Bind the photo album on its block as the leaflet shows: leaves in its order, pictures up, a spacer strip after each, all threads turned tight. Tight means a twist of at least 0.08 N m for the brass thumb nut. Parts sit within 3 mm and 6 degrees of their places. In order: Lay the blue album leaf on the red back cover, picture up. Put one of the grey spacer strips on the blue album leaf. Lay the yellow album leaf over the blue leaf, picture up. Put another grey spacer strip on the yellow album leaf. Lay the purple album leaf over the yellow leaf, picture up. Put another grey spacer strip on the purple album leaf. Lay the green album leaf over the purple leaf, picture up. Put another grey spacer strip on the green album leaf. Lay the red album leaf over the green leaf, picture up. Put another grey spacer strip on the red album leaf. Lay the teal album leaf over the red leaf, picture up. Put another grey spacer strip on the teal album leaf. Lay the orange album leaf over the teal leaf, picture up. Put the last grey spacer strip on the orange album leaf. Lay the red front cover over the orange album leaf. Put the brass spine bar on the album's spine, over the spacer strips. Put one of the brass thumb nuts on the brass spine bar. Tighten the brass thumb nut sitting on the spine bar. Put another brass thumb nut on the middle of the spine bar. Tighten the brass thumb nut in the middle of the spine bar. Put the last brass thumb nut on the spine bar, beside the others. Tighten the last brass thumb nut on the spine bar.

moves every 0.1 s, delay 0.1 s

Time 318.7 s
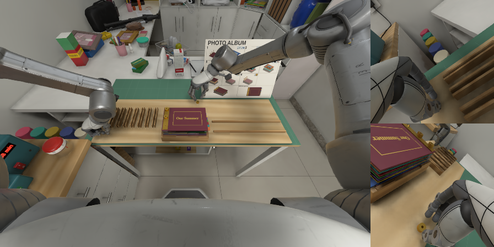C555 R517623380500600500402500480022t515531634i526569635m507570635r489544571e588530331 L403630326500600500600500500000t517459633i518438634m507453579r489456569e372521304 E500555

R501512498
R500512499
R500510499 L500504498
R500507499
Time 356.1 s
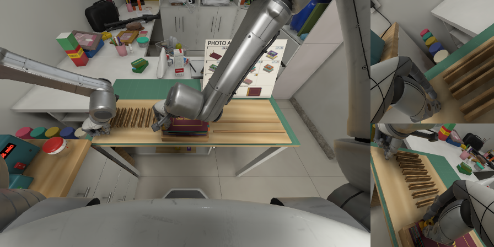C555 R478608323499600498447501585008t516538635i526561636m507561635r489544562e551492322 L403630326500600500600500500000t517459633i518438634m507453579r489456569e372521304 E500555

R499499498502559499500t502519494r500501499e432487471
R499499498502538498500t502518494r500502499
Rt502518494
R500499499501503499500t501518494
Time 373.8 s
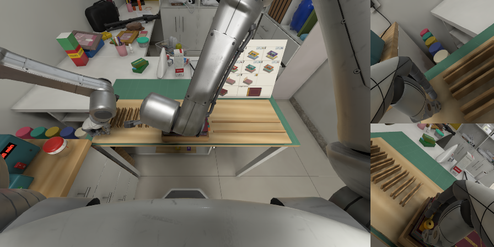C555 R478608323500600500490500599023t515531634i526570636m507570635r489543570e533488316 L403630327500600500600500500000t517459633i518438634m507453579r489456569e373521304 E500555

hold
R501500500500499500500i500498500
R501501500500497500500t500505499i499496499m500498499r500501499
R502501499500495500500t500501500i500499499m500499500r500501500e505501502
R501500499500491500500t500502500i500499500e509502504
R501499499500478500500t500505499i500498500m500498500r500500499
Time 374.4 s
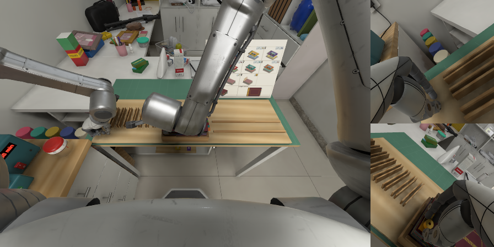C555 R478608323500600500486500599018t516534634i525567635m507569635r489544571e534488316 L403630327500600500600500500000t517459633i518438634m507453579r489456569e373521304 E500555

R501499500500465501500t501510497i499495499m500495498r500500497e541510516
R502500500500454501500t500498500i500502500m500500501r500499501
R502500501499448501500t499496501m500502501e559516515
R502500501499445500500t499494502m500503501r500500502
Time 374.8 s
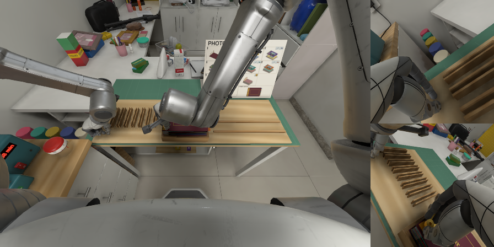C555 R478608323500600500445500583012t516537633i525565635m507566634r489544569e547491321 L403630327500600500600500500000t517459633i518438634m507453579r489456569e373521305 E500555

R502499501499445501500t499497501
R501499500499445501500t500499500
R501499501499444501500t500501500
R501500501499444501500
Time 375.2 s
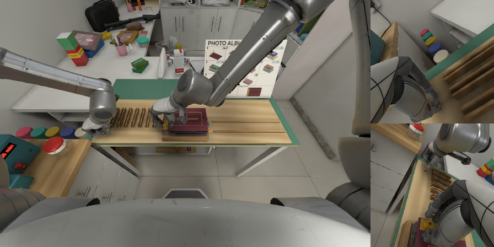C555 R478608323501600501402501521021t515532634i526569635m507569635r489544571e566498325 L403630326500600500600500500000t517459633i518438634m507453579r489456569e372521304 E500555

R501499502499445500500e499526513
R501499501499445500500
R500500501499444500500
R499500500499444500500
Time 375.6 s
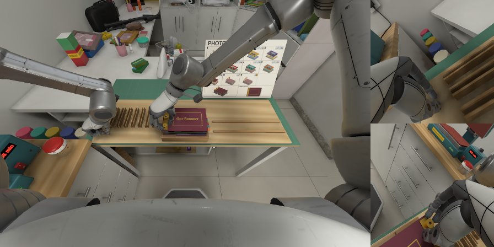C555 R478608324500600501416501445020t516533634i526569635m507569635r489544571e566507329 L403630326500600500600500500000t517459633i518438634m507453579r489456569e372521304 E500555

R499499500499448499500e457515506
R499499500499467499500
R499499499500487499500
hold
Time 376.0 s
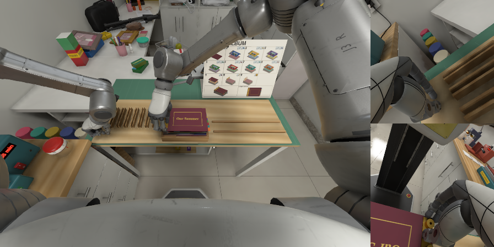C555 R478608324499600500469500405020t516533634i526569635m507569635r489544571e553513332 L403630326500600500600500500000t517459633i518438634m507453579r489456569e373521304 E500555

R501499500
Rt500502500i500498500m500499500
R500500500500501500500t501505500i500495500m500496500
R500500499500503500500t501505500
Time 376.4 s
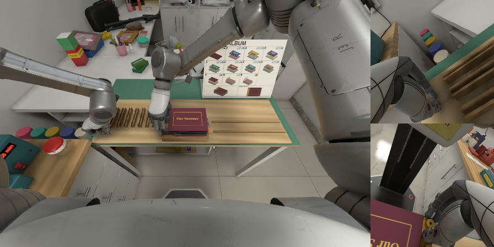C555 R478608324500600500471500404020t516533634i526569635m507569635r489544571e552513332 L403630326500600500600500500000t517459633i518438634m507453579r489456569e373521304 E500555

R500499499500505500500t501505500i500495500m500496500
R500499499500509500500t501505500i500499500m500496500
R501499499500521500500t500500499m500495500
R501500499500532500500t500502499i499497499m500499500
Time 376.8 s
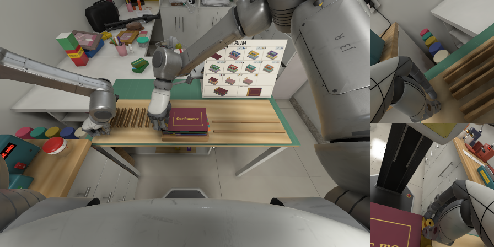C555 R478608324500600500464500407012t516537635i526565636m507565635r489544571e554512332 L403630326500600500600500500000t517459633i518438634m507453579r489456569e373521304 E500555

R502500499500531500500t501513496i499493498m500496498r500500499
R501499499500524501500t503523492i498488496m500492495r500500497
R501499499500529501500t503528489i498486495m499488493
R501499499500539501500t503527489i497487495m499488494r500500497
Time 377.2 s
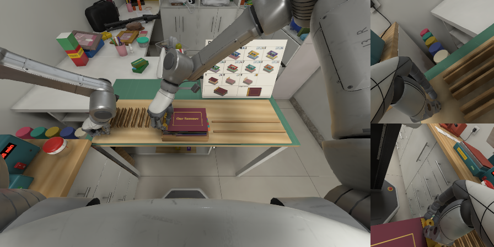C555 R478608324501600500430501428009t517539634i526563635m507564635r489544570e562510331 L403630326500600500600500500000t517459633i518438634m507453579r489456569e372521304 E500555

R501499499500543500500t503526489r500500497
R500499498500543500500t503526489m500490496r500500497
R500499498500540501500t502525489i497487495r500501497 L500503499
R500498499501537501500t502526489r500501497 L500504499
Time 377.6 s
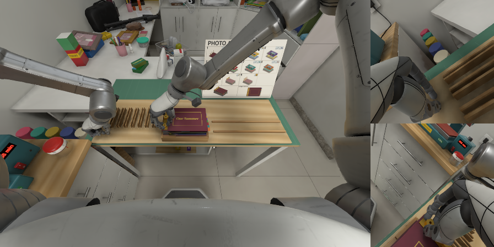C555 R478608324501600499403501477007t517540634i526562635m506562634r489544566e568503327 L403630326500600500600500500000t517459633i518438634m507453579r489456569e372521304 E500555

R500499499501533500500t502526489i497488496r500501497
R500499499501528500500t502526489i497489496m499488494r500501497
R500499500501517500500t502525489i498491496m499486493
R500499501501507500500t502525490i498492497m499485493r500501498
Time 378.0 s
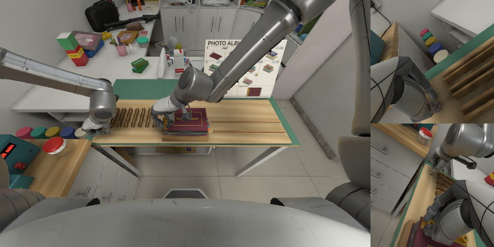C555 R478608323500600499403500524006t517540634i526559635m506565636r489545562e566498325 L403630327500600500600500500000t517459633i518438634m507453579r489456569e373521305 E500555

Rt502524490i498493497m500484492r500501499
Rt502524490r500501499
R500500500500500500500t502524490
Rt501524490
Rt501524490
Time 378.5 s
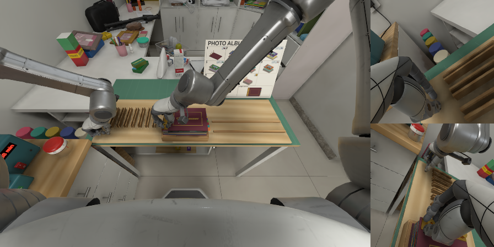C555 R478608323500600500405500530006t517541634i526559634m507566635r489547560e565497325 L403630327500600500600500500000t517459633i518438634m507453579r489456569e373521305 E500555

R501499500t501524490
Rt501524490
R500500500t501524490m499483492
Rt501524490
Rt501524490i498494497
Rt501523491i498494498m499484493
R500499500500498500500t500511496i499497499m500492497
R500498501500496500500t500499500i500499500m500499500
R500498502500495500500i500501500m500501500
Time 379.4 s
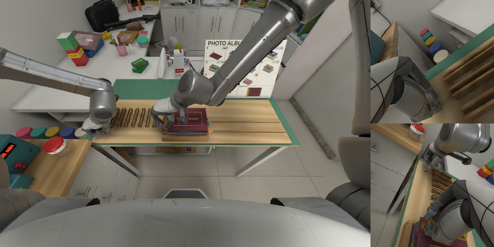C555 R478608323500600500404500529006t517540634i526559635m507566635r489547560e565497325 L403630327500600500600500500000t517459633i518438634m507453579r489456569e373521304 E500555

R500498502500494500500
R500498501500494500500t500500499i500501500m500501500
R500498501500494500500t500499500i500501500m500502500
R500498501501495500500t499495500i500506500m500505500r500499501
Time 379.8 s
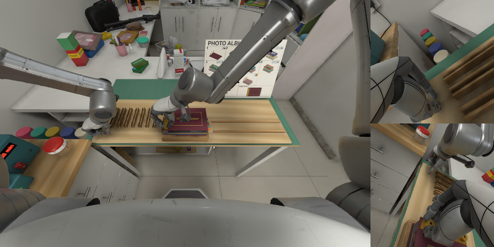C555 R478608323500600499402500522010t516538634i526561635m507567636r489547560e566498325 L403630327500600500600500500000t517459633i518438634m507453579r489456569e372521304 E500555

Rt499494500i500508500r500498505
Rt499494500i499509500m500502500r500499506
Rt500497500i499505500m500499500r500499506
Ri499501500r500499506
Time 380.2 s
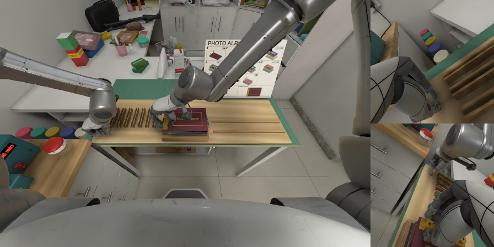C555 R478607324500600500402500518022t516532634i526569635m507572636r489545564e566498325 L403630326500600500600500500000t517459633i518438634m507453579r489456569e372521304 E500555

hold
Rr500499503
hold
Rr500500501
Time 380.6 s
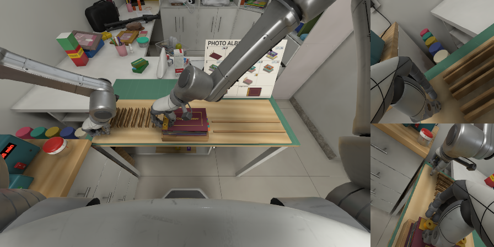C555 R478607324500600500402500518023t515531634i525570635m507570636r489544571e566498325 L403630326500600500600500500000t517459633i518438634m507453579r489456569e372521304 E500555

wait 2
R500496499t500497500i500503500m500503499 L500499499
R500491499 L500494499
R500481499i500503500m500503500 L501484499
R504471499 L501474498t500502500m500500501r500500502
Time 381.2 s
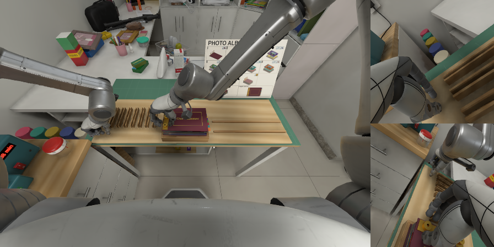C555 R478605323500600500402500518028t515529634i525573635m507573635r489544571e567496323 L403629326500600500600500500002t516463634i517435635m507453579r489456569e373521303 E500555

R516463504 L501466498
R531461511 L502462499
R545471518499501500500 L502460500
R554485523499501500500 L502461499e496481482
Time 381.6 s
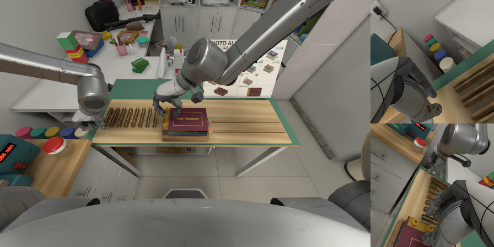C555 R486591327500600501402500518029t515528634i525573635m507574635r489544571e575485315 L403615326500600500600500500004t516464634i517435635m507453580r489456571e370514297 E500555

R558494526 L501465500e497483484
R559497526 L501470500
R559497525500501499500 L500478499
R558497524 L501485499
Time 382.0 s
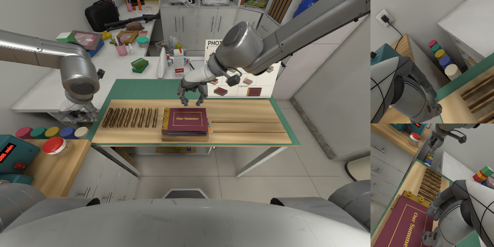C555 R509588337499600500402499519029t515528634i525573635m507574635r489544571e594485306 L403602326500600500600500500004t516464634i517435635m507453580r489456571e367507289 E500555

R552497522e533510485 L501492499
R544498519e529514489
R534499514e522513493
R523499509e515511496
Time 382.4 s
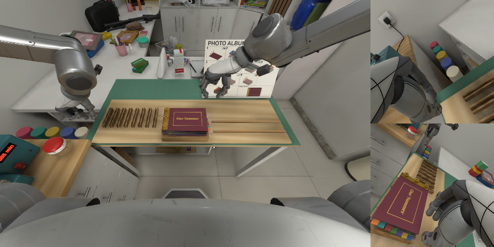C555 R528587346499600500402499519029t515528634i525573635m507574635r489544571e609488299 L403599326500600500600500500004t516464634i517435635m507453580r489456571e367506287 E500555

R512499504
hold
hold
hold
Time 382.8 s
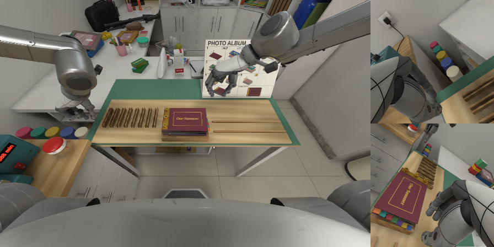C555 R533587347500600500402500519029t515528634i525573635m507574635r489544571e614491297 L403599326500600500600500500004t516464634i517435635m507453580r489456571e367506287 E500555

hold
hold
hold
hold
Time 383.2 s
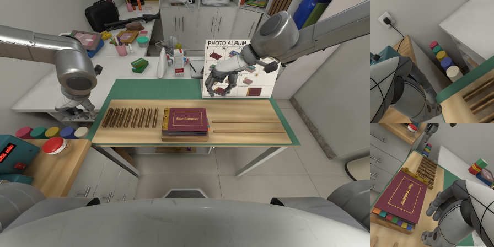C555 R533587347500600500402500519029t515528634i525573635m507574635r489544571e613491297 L403599326500600500600500500004t516464634i517435635m507453580r489456571e367506287 E500555

hold
hold
hold
hold
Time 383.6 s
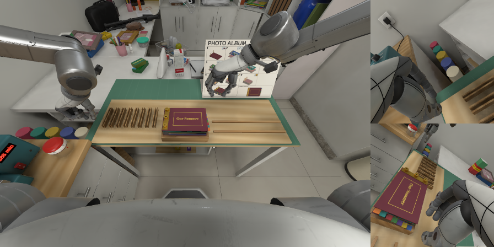C555 R533587347500600500402500519029t515528634i525573635m507574635r489544571e613491297 L403599326500600500600500500004t516464634i517435635m507453580r489456571e367506287 E500555

done
